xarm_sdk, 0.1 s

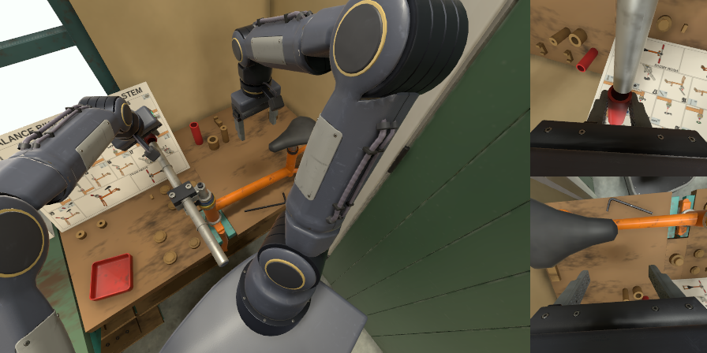R 330 -422 1020, 0 0 -100, 28 96 0, 90. L 561 -233 991, 41 -36 -84, 28 92 -26, 30. Base. Camera 16 -57 1512, 34 -43 -84, -78 -62 0
right.set_servo_cartesian([330.5, -421.5, 1020.2, -180.0, 0.1, 163.7])
right.set_gripper_position(695)
left.set_servo_cartesian([560.9, -232.7, 991.3, -162.7, 28.5, 171.6])
left.set_gripper_position(228)
base.move(0.0, 0.0, 0.0)

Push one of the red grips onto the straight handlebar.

right.set_servo_cartesian([330.4, -421.5, 1020.2, -180.0, 0.1, 163.7])
left.set_servo_cartesian([558.1, -231.5, 990.1, -162.8, 28.8, 171.5])
left.set_gripper_position(143)
